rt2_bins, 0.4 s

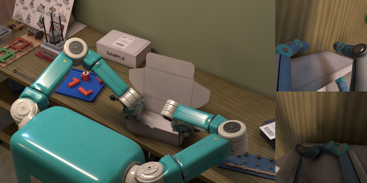R 513 -159 35, 51 -7 -86, -53 76 -38, 7, tips 0 -7 121, 10 0 121, 0 14 120, -23 0 121. L 482 91 55, 53 31 -79, 35 77 54, 63, tips 0 37 123, 37 0 123, 0 -40 123, -36 0 123. Base. Camera -624 -695 1296, 63 43 -64, 56 -83 -1

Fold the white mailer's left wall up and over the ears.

0 128 128 128 128 128 128 255 128 128 128 128 128 128 128 128 128 128 128 128 128 126 121 128 128 128 170 128 128 128 128 128 128 128 130 128 126 128 128 128 128 128
